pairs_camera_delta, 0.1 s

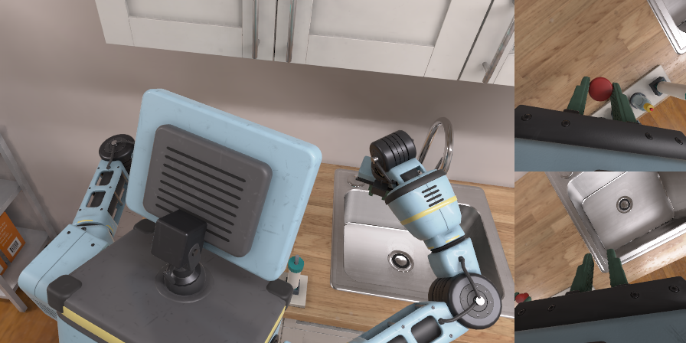R 306 54 996, 13 46 88, 90 32 -30, 22. L -12 123 1123, 29 53 80, 53 61 -59, 32. Base. Camera 1040, 2 -71 -70

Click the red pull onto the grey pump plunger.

R: position x=+0 y=+0 z=+0 rotation rx=+0.1 ry=+0.0 rz=+0.0 | L: position x=+27 y=+21 z=-44 rotation rx=-0.1 ry=+4.3 rz=+4.2 grip=-8 | base forward=+0 left=+0 turn_left=+0.0
